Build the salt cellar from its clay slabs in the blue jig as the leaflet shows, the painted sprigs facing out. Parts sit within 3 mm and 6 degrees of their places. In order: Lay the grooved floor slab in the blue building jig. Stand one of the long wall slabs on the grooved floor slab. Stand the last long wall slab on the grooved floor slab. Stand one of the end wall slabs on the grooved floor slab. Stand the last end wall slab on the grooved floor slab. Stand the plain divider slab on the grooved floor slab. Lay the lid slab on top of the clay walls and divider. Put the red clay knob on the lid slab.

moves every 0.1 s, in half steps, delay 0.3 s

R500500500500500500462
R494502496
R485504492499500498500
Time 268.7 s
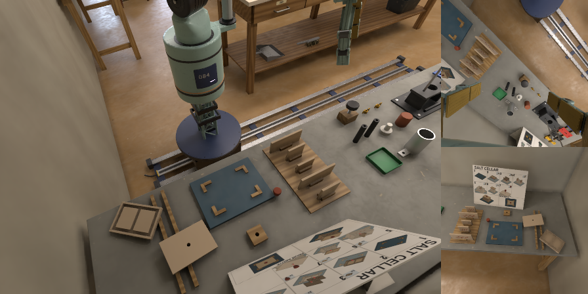C552 R593610428520596483545506589176e506448493

R468510480500498496500
R449516469499498494500
R432524455498498492500
R417528449496498491500
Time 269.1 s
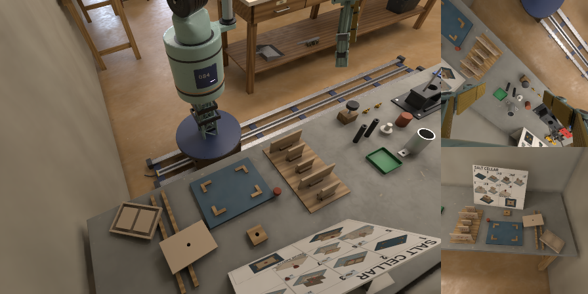C552 R589611426522596483545505589143e504448492

R409528444492500493500
R406530443489500496500
R406530443487500500500
R405532442484500503500
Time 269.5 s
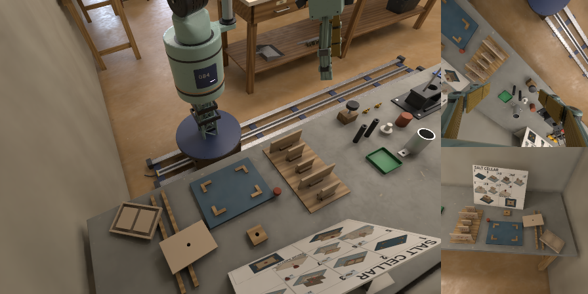C552 R573617416528594481544505590138e497447486

R403532442481500507500
R403534442480500510500
R417534452483502511500
R434532465487502511500
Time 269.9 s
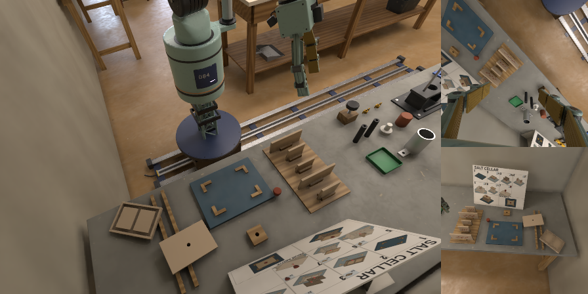C552 R555622404529592472543513589138e491447481

R448530476489500510500
R454528478491500509500
R456524479491500509500
R452524474490500512500
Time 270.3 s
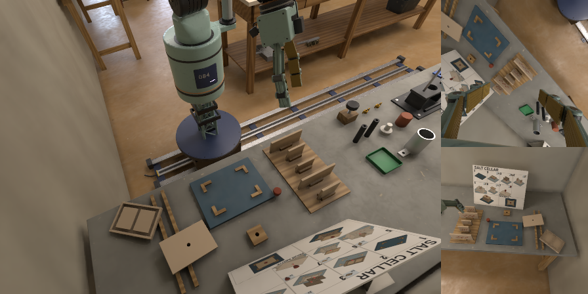C552 R541626395523590464542524588138e489448477

R432528462488500517500
R416534450486500522500
R406536443484500528500
R406534443486500531500
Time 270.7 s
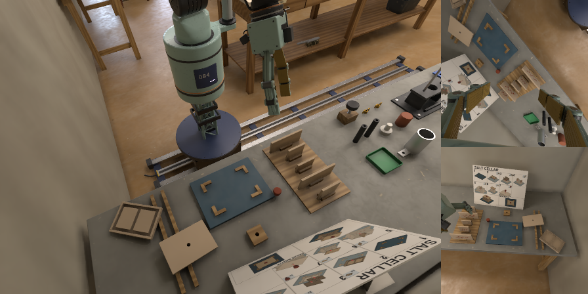C552 R532630390518589459539532586138e488450472

R404534444488498535500
R404534444490498538500
R406532443491500540500
R408530443493502541500
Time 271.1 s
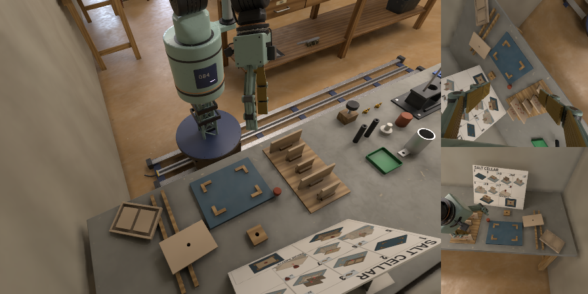C552 R512636378502588452529545584138e489454461

R407530441499502543500
R408532443501502544500
R409530442503502543500
R409530442507504541500
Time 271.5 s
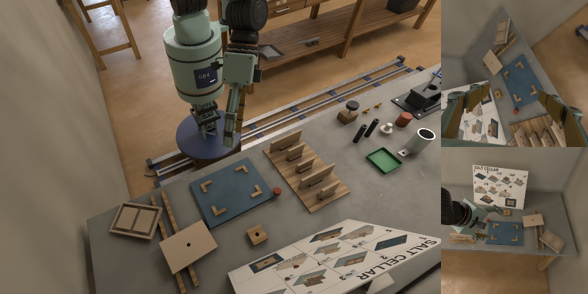C552 R492643366480584450515553583138e491462448

R409530442511506541500
R409530442513506540500
R409530442515508540500
R407530441517510536500
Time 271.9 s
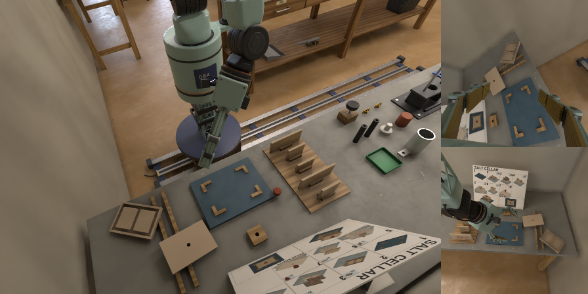C552 R472649354457579456501549587138e492473433

R409530442520512532500
R409528442522514527500
R409530440522514523500
R409532440525516519500
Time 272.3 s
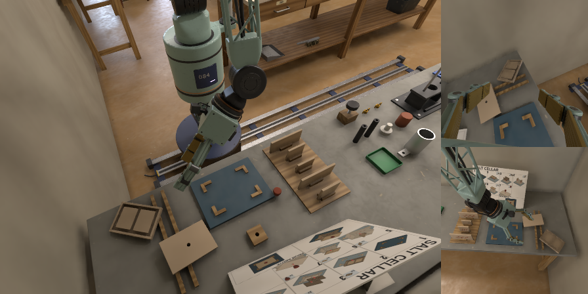C552 R452655343437572471497535594138e490488416

R409530440525516515500
R410530439526516507500
R413530444523516502500
R422532449520514499500
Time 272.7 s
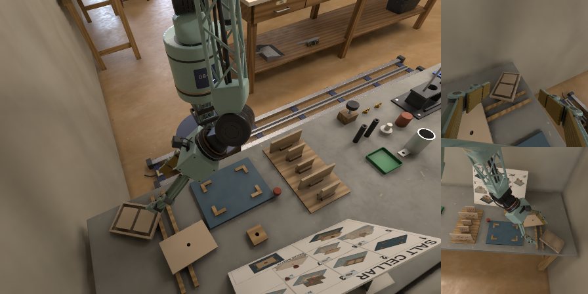C552 R433662332426567494505515599138e482505399

R438532459514510497500
R456530468509506496500
R475524481504502498500
R488518490
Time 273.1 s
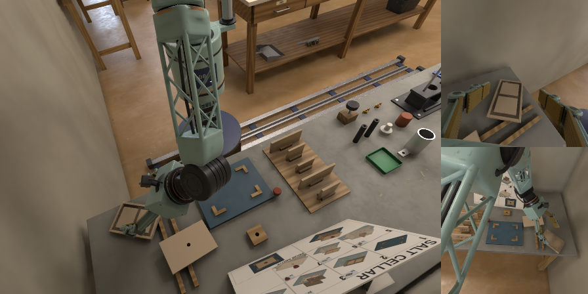C552 R417668322428568515518497598138e469522387

R498508496496498502500
hold
hold
hold
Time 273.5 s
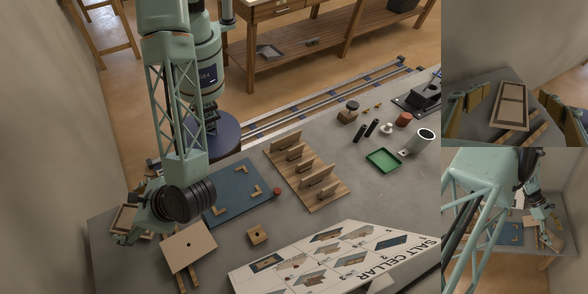C552 R414672319429568518519494598138e466528384

R498508501
R498518501
R496530502
R496536502
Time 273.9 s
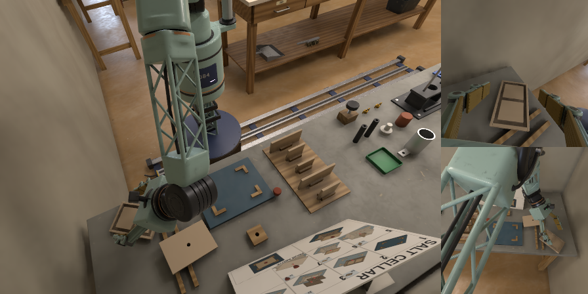C552 R414673320429568517519495598138e466527384

R498538501
R500538500
R500530500
R500520500
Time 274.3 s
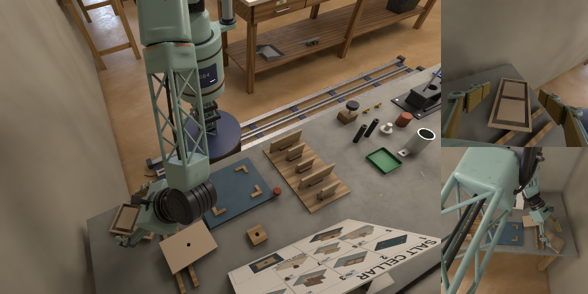C552 R413680320429568518519495598138e466532382

hold
hold
hold
R500500500500500500460
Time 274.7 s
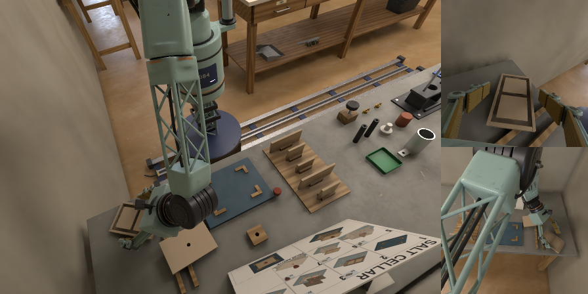C552 R413684320429568517519495598138e467536381

R500500500500502500460
R500500500500502500460
R498500501500500500465
hold
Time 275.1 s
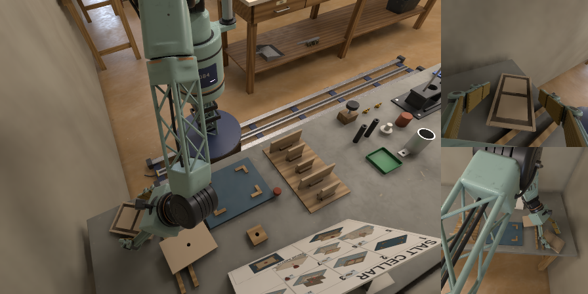C552 R413684320429568517519495598129e467536381

hold
hold
R500500500
R500498500
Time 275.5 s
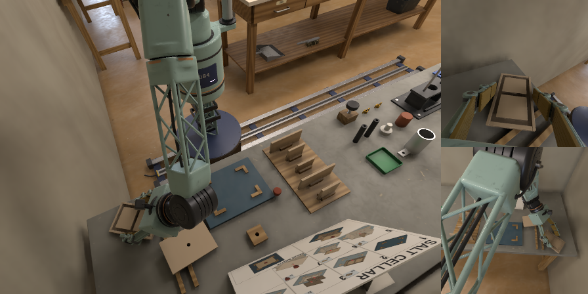C552 R413684320429568518519495598105e466536381

R500492500
R500482500
R500468500
R502458499
R502462499
R502474499
hold
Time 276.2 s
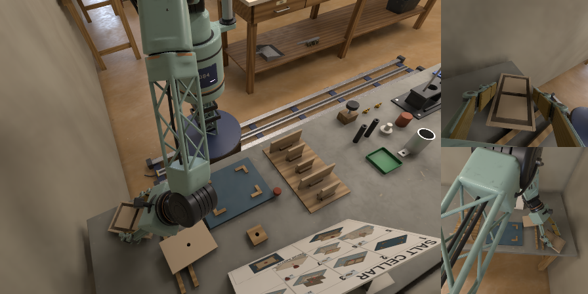C552 R413680320429568517519495598105e466531382

hold
R500498500
hold
hold
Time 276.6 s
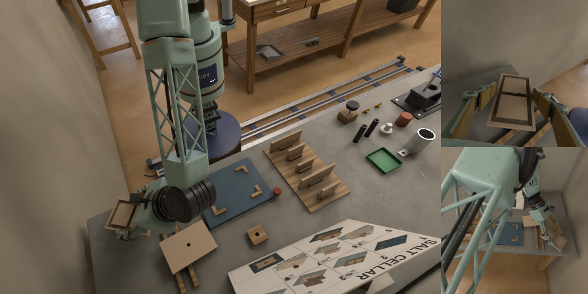C552 R413675320429568517519495598105e466529383

hold
R510498502500498500500
R521498507500494500500
R543498515499490503500
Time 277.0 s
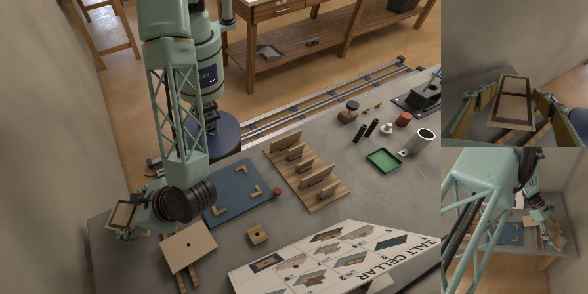C552 R413675320429568517519495598105e466529383

R564498522499486503500
R586496530499482503500
R597496535499478503500
R602496537500478500500
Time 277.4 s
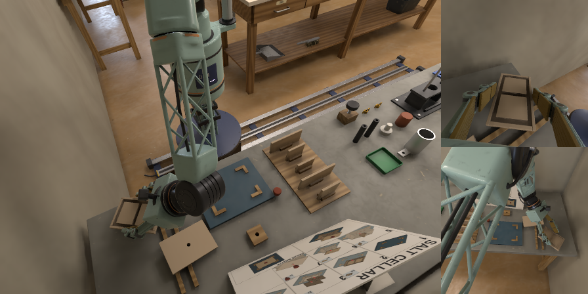C552 R423675323427567510511496599105e473526386

R604498536500480500500
R604498536500480500500
R603498534501478502500
R602498537501478502500
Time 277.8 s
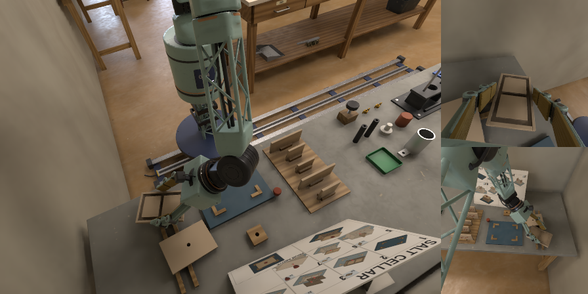C552 R442675330425566498495498600105e489519393

R602498537500480500500
R602496537498480501500
R603498534498478501500
R601502533500478500500
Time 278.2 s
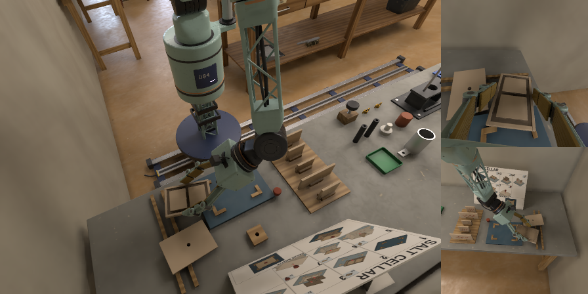C552 R463675337425565484478499598105e506515401

R594504534500480500500
R581508530500484500500
R566512521500486500500
R543516515500490500500
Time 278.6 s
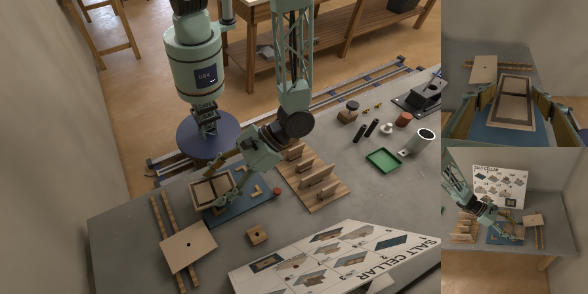C552 R486675345429563469461501592105e522513409

R522518509
R508514503
R502508499
hold
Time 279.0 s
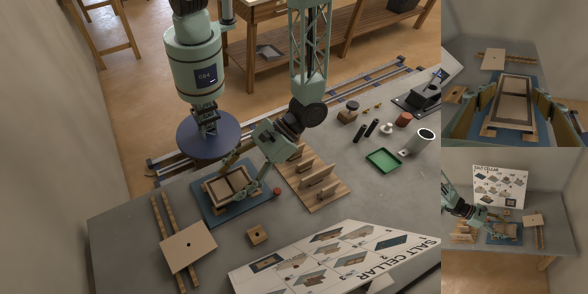C552 R494678348431563465456501590105e530515413

R500500500
hold
hold
R500502500
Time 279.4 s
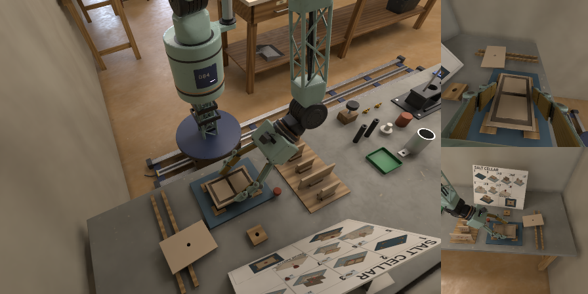C552 R495679348431563465456501590105e530516412

R499508498
R499512498
R499514498
R500512500
R500510500
